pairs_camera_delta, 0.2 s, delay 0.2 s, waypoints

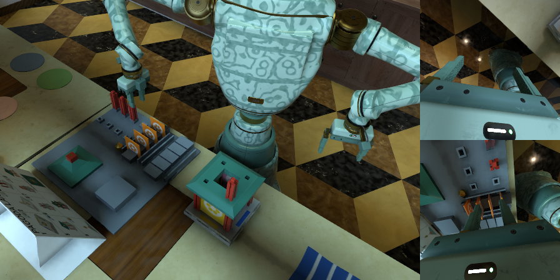R -271 -145 1229, -5 67 74, 61 -57 56, 40. L 414 41 1054, -5 66 75, -97 -20 11, 110. Base. Camera 1009, 5 -67 -74

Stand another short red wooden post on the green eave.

R: position x=-37 y=-19 z=+65 rotation rx=+0.0 ry=+0.2 rz=+0.0 | L: position x=+0 y=+0 z=+0 rotation rx=-0.6 ry=+0.2 rz=-0.3 | base forward=+0 left=+0 turn_left=+0.0
